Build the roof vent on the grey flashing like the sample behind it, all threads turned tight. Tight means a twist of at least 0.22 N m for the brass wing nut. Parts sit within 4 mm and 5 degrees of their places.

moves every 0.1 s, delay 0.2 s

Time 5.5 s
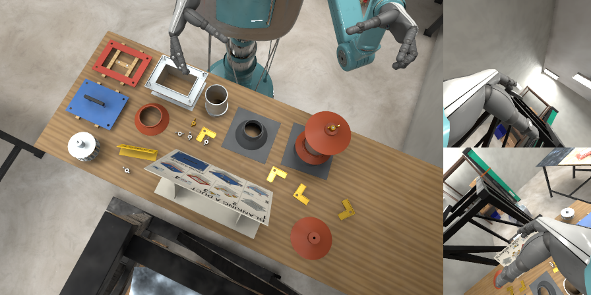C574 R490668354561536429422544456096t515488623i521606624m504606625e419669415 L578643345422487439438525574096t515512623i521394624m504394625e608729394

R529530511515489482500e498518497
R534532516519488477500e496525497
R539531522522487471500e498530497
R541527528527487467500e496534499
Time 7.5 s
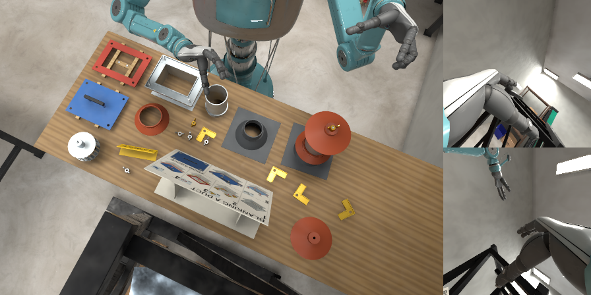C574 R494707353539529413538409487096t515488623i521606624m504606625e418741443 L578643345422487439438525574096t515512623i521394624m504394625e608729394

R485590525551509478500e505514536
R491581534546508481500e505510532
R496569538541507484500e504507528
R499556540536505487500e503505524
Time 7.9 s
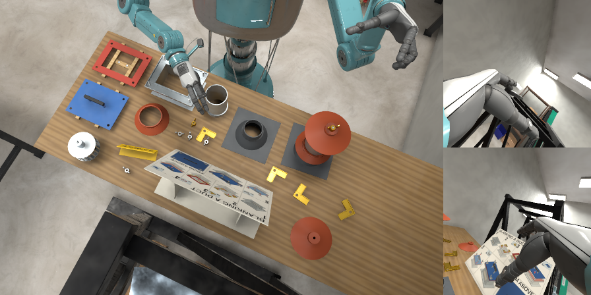C574 R486744359546568443506434425096t515488623i521606624m504606625e420749459 L578643345422487439438525574096t515512623i521394624m504394625e608729394

R501543537530504490500e503503520
R501532532523503493500e502502515
R501522524517502495500e501501511
R501514515511501497500
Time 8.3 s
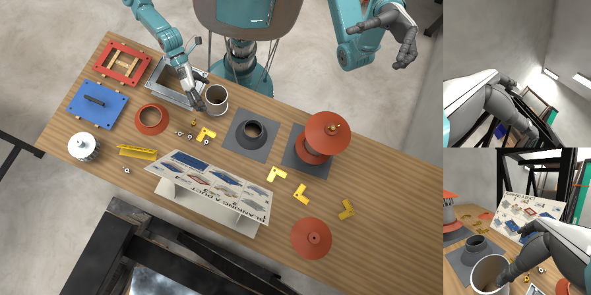C574 R486771378559579483489486402096t515488623i521606624m504606625e421751470 L578643345422487439438525574096t515512623i521394624m504394625e608729394

R501506506
hold
hold
hold
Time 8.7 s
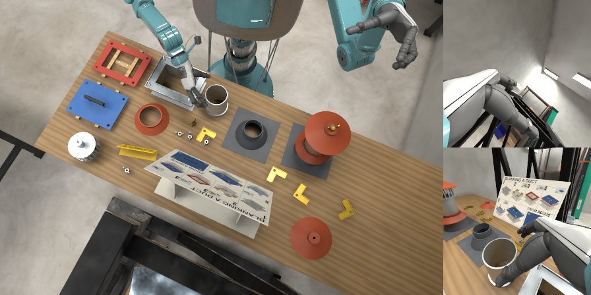C574 R486776384562578492488500401096t515488623i521606624m504606625e421751474 L578643345422487439438525574096t515512623i521394624m504394625e608729394

hold
R507508499
R513517498
R517521497
R516520496
R513518497501499500500
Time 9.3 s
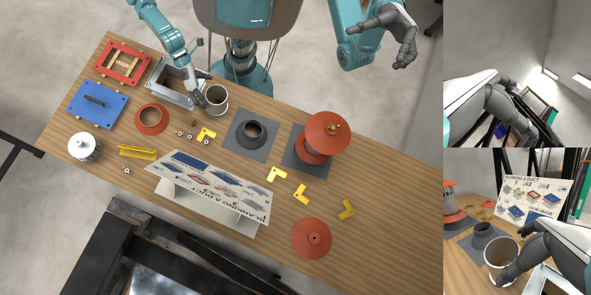C574 R489779384561579492488500401096t515488623i521606624m504606625e424753473 L578643345422487439438525574096t515512623i521394624m504394625e608729394

R509514498t500502501i500498501m500497500
R505508500500500500500t500508501i500492501m500492500
R502502500499501500500t500511501i500489501m500488500
R500500500t500497499i500489500m500488500
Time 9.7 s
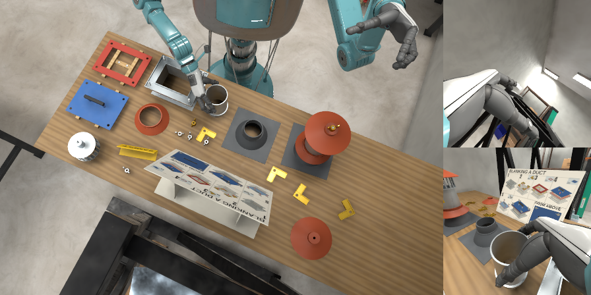C574 R494787383561579494489501401096t515488623i521605624m504606625e429756472 L578643345422487439438525574096t515512623i521394624m504394625e608729394

R500500500500501500500t500505501i500498500m500500501
Rt500513502i500498501m500502500
Rt501522503i500496502m500501500
Rt500514502i500491502m500498500
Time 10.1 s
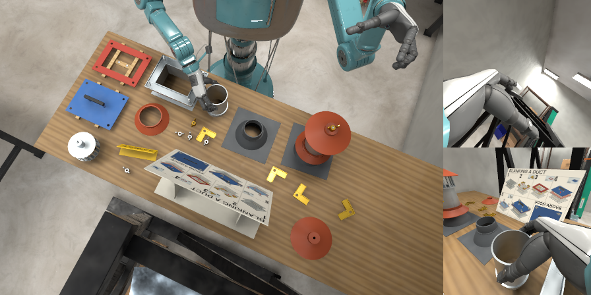C574 R495787383561579492488500401086t515493624i521594625m504594625e431757473 L578643345422487439438525574096t515512623i521394624m504394625e608729394

Rt500513500i499485501m500495500
Rt500512500
Rt500513500i499488501
R500498500t501515501m500498500
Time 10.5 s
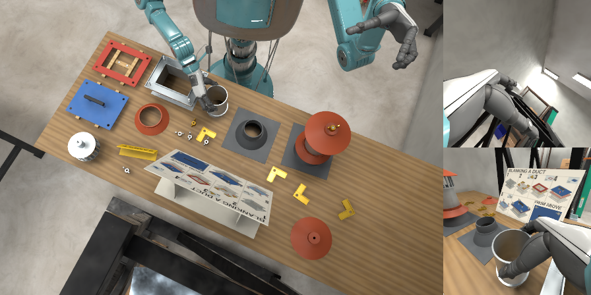C574 R495787383561579492487500401081t515499625i521595626m504595626e431757473 L578643345422487439438525574096t515512623i521394624m504394625e608729394

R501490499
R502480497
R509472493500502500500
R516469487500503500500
